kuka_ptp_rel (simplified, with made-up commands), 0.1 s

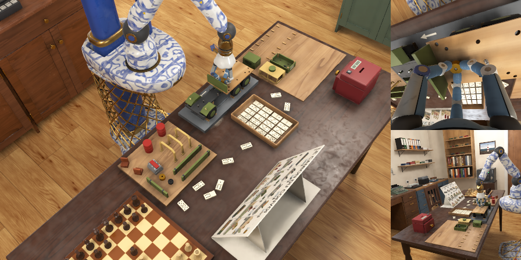R joints -24 26 6 123 -14 35 -2, 392 160 109, 1 -10 -100, 73 68 -6, 17, tips 0 -17 146, 16 8 145, -11 10 145. Torso joints 529. Base. Camera 1156 -804 1398, -42 42 -80, 76 65 -6

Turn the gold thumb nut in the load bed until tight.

PTP_REL {A1 -0.46, A2 -0.13, A3 -0.72, A4 0.18, A5 0.90, A6 -0.20, A7 2.86}
GRIP(2.3)
SET_thumb({thumb_x 0.0, thumb_y 1.2, thumb_z -1.0})
SET_index({index_x -1.5, index_y -0.7, index_z -1.0})
SET_middle({middle_x 0.9, middle_y -0.4, middle_z -1.2})
